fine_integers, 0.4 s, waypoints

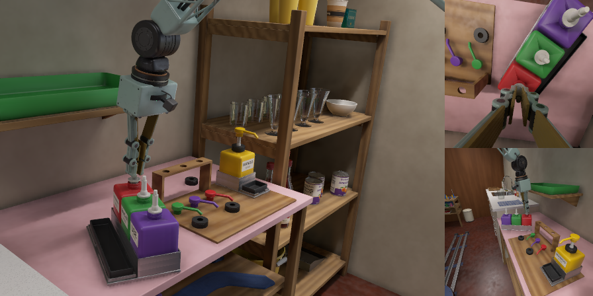R 987 115 189, 20 0 -98, 0 100 0, 11. Base. Camera 158 827 580, 58 -76 -29, -78 -62 7
98685,11484,18949,8,29447,-17,1111,0,0,0

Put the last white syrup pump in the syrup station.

98639,11451,18297,13,29418,-3,40,10,15,-2
